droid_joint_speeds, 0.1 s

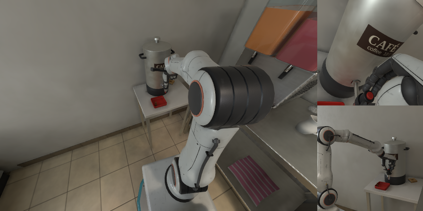R joints 11 3 112 -19 27 15, 658 -113 187, 11 2 -99, 92 -38 10, 20, tips 22 47 176, 34 88 178, 9 88 177, -14 61 79, -31 59 72. Torso joints 406. Base. Camera 17 134 692, 64 -19 -74, -28 -96 0

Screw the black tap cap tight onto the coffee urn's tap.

[-0.26, 0.13, -0.20, -1.18, 0.73, 1.55, 0.96, 0.000, 0.000, 0.000, 0.000, 0.000, 0.000, 0.000, 0.000, 0.000, 0.000, 0.000, 0.000, 0.000, 0.000, 0.000, 0.000, 0.000, 0.000, 0.00]
